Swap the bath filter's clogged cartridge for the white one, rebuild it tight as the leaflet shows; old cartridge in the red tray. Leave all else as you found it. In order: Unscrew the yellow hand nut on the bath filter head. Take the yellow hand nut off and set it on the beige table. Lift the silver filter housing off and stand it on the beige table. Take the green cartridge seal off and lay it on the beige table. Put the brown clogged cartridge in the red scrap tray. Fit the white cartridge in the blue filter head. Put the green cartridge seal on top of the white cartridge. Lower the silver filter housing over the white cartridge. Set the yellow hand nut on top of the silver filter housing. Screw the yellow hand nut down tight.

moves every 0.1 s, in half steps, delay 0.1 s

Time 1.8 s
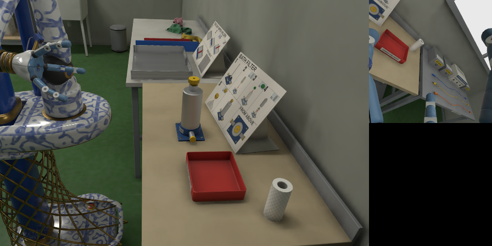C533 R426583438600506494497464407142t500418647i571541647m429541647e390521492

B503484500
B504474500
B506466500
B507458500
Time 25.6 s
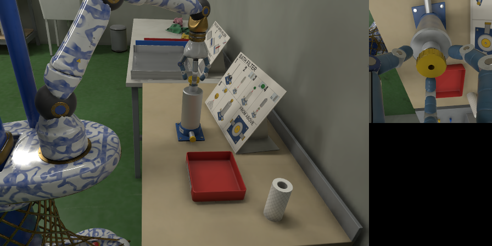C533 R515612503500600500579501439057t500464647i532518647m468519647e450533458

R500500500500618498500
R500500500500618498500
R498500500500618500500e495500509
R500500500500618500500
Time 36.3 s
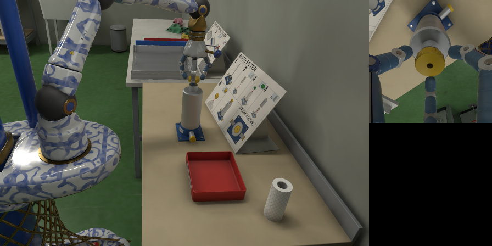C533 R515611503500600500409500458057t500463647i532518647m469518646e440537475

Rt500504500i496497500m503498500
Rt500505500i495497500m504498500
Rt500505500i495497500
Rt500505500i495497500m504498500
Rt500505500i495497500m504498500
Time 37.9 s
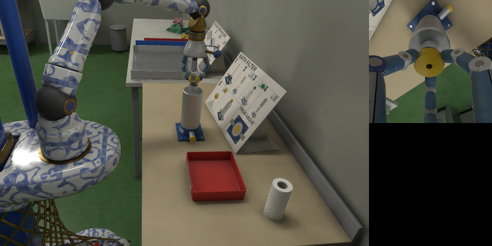C533 R514611503500600500410500457034t500473646i521512646m479512646e440537475

R500498500500398500500
R500498500500382500500t500524489i469481480m529484481
R500498502500382500500t500527487i466480476m532482478
R498498502500382502500t500529485i463478472m535480474
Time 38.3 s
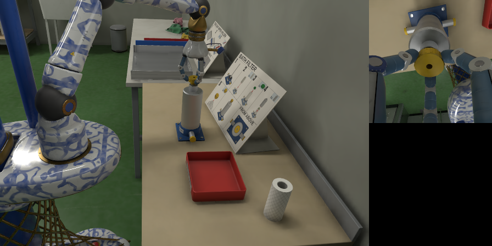C533 R515611503500600500454500411034t500473646i521512646m479512646e441535471

R498498502498380502500
R498498502500380500500e507496487
R496496500500382500500
R496496500500382502500
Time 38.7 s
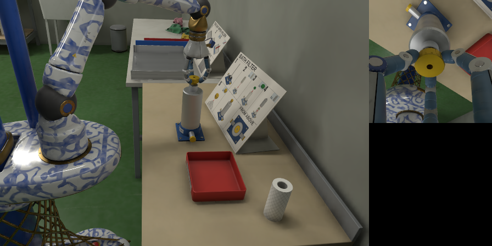C533 R515611503500600500540500408034t500474645i520513646m479512646e443534468

R496498500498382502500
R496496500498382500500
R496496500500382502500
R496496500500380502500
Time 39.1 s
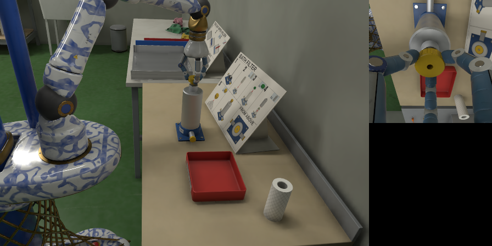C533 R515611503501600500596499473034t500474645i520513646m479513646e445534464

R496496498498380502500
R494496499498382500500
R496496498500382500500
R496496498500382502500
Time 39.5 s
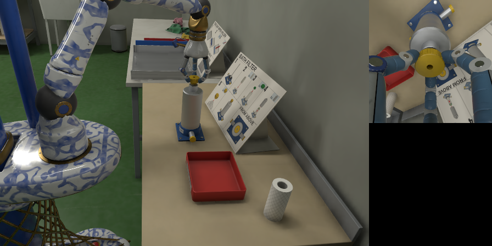C533 R515611503500600500581500558034t500474645i520513646m479513646e447533461

R496496498498382502500m536480473
R496496496498382500500
R498496496498382500500e503498492
R498496496498380500500
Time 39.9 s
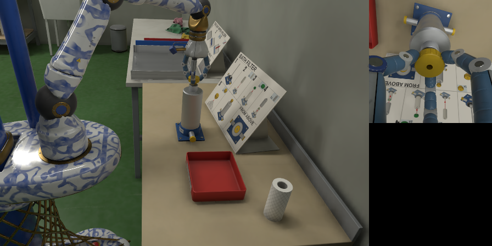C533 R515611504500600500506500600034t500474645i520513646m479512646e449533457

R498496496500382500500
R498496496500382500500
R500494498498382500500
R500494498498382500500i465477472m537481473
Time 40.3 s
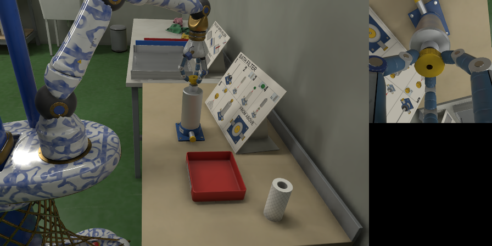C533 R515611503500600500426500567034t500474645i520513646m479512646e451533455

R498496498500382500500
R500500498500382500500
R500500500500392500500
R500500500500420500500
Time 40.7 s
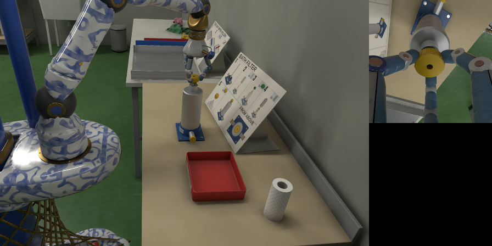C533 R515610503500600500401500485033t500474645i521512646m480513646e453534452

R500502498500444500500
R498502500500454502500e531512466
R498502500500454502500e561528437
R500498500502460500500e565536430
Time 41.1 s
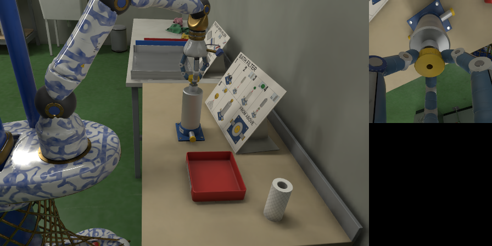C533 R514611503500600499421499439033t500474645i521512646m480513646e457535448

R500494500502478500500i462479471m535481474
Rt500528486i463479472m534481475
Rt500522490i469482479m528484482
Rt500519491i472484482m526486484
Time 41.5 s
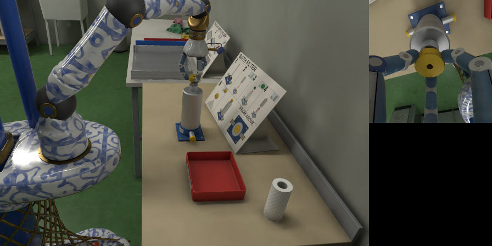C533 R515610503500600500434500425033t500474645i521512646m480513646e465540439

R500492500i471484482e504502496
R500470500e503502494
R494454503500506500500e496496498
R481462506500526500500e482488504
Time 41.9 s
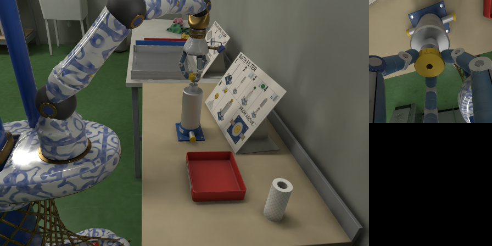C533 R515607503500600500433500425034t500473646i521512646m480513646e466540438

R463484512500550500500
R447510516500574500500t500523490i469483479m528485482
R439530517500592500500t500526488i465481476m532483479
R443542514500602500500t500528486i463479472m535481475
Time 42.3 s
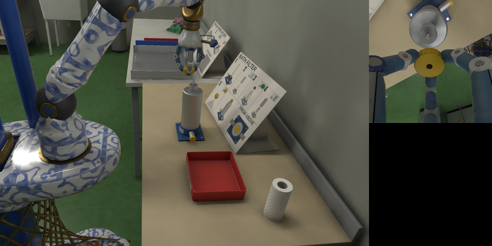C533 R507604505500600500412500453034t500473646i521512646m480513646e460536440

R449546514500606502500t500529485i462479471m535481474
R455546511500606502500
R457546509500606500500
R459550509500606500500
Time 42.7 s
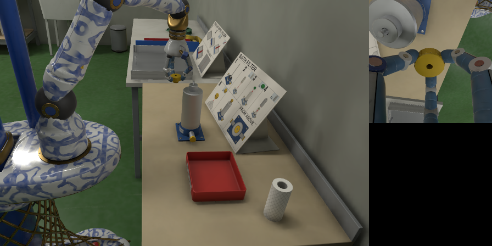C533 R496614508500600500404500528034t500473645i521512646m480513646e452531444

R463550508502606500500
R466552506502606500500
R468554505500606500500
R468560505500604500500
